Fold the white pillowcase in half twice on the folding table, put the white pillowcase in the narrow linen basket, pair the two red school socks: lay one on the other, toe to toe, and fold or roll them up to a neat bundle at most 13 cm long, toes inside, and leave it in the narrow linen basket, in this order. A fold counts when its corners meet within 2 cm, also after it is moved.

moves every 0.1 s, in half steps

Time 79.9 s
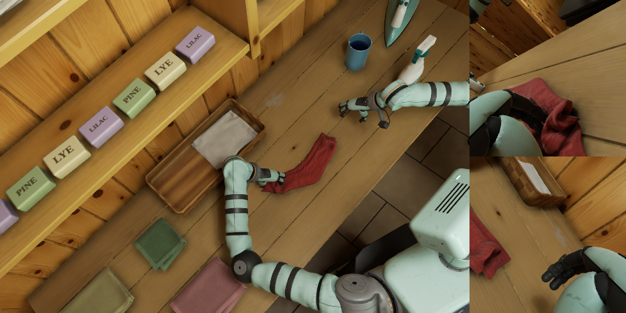C566 R564779405500600500411500545051t513507604i518571605m503571605e659741388 L494800354507600501402507483049t513494604i518431606m503432605e475767281

L508502501m500505500
L507502499i500505500m500505500
L507502499t500494500i500505500m500505500
L507502499t500494500i500505500m500505500
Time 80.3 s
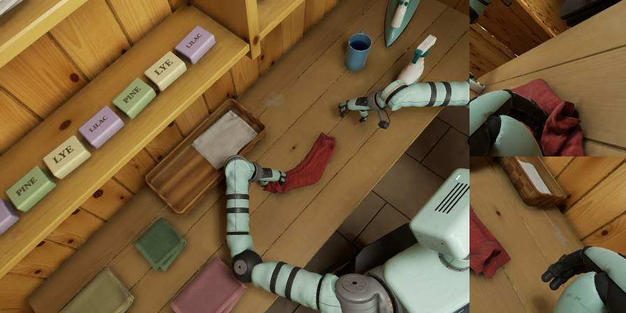C566 R564780405500600500411500545051t513507604i518571605m503571605e659741388 L496800355507600501402507483041t513491604i518437606m503438605e475767282

L507502499i500506500m500505500
L507502499t500494500i500506500m500505500
L507502499i500506500m500505500
L507502499t500495500i500506500m500505500
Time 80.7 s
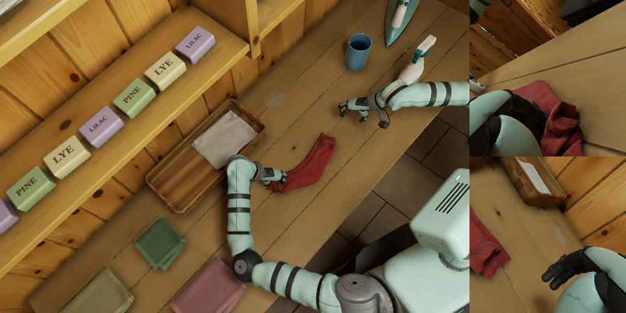C566 R565779405500600500411500545051t513507604i518571605m503571605e659741388 L497800355507600501402507483031t513487604i518443606m503443605e475767282

L507502499t500495500i500506500m500505500
L507502499t500495500i500507499m500505500
L506502498t500495500i500507499m500505500
L506502498t500495500i500506500m500504500
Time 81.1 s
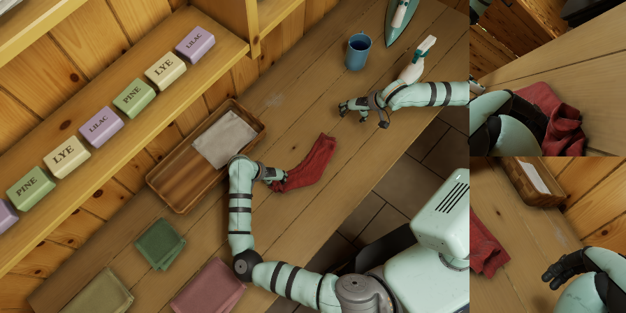C566 R565780405500600500411500545051t513507604i518571605m503571605e659741388 L499800355507600501402508483020t512482604i518450605m503450605e475768282

L504502499t500495500i500505500m500504500
L504502499t500495500i500505500m500504500
L504504499t500494500i500506500m500504501
L503504497t500494500i500506500m500504501
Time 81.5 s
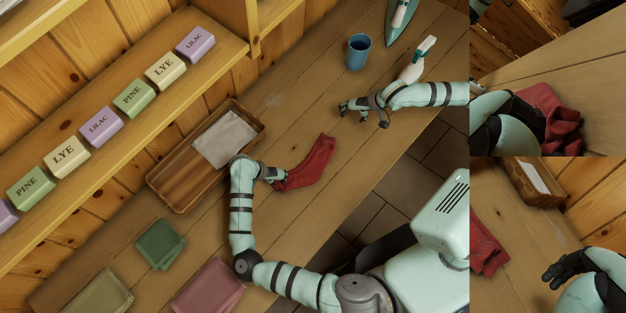C566 R565779405500600500411500545051t513507604i518571605m503571605e659741388 L500800356508600501402508483010t512477605i518455606m503454605e475768282

Lt500494500i500506499m500504500
Lt501493500i500506498m500505500
Lt501493500m500505500
R500496497500496500500 L500500497500498503500t501496499i499502499m500505500
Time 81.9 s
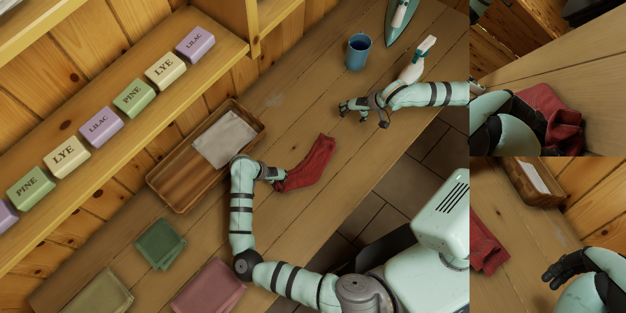C566 R565779405500600500411500545051t513507604i518571605m503571605e659741388 L500800356507600502402507483004t512475606i519458605m503459606e475768282

R500496497500490500500 L506492501498496507500t502486496i498508497m500503498
R500498500500484500500 L511480504496492511500t503473489i497517492m501507495
R502498499500474500500 L516464507495488517500t505463481i496524486m501510493
R503496497500468500500 L523456509494484521500t506463481i496524486
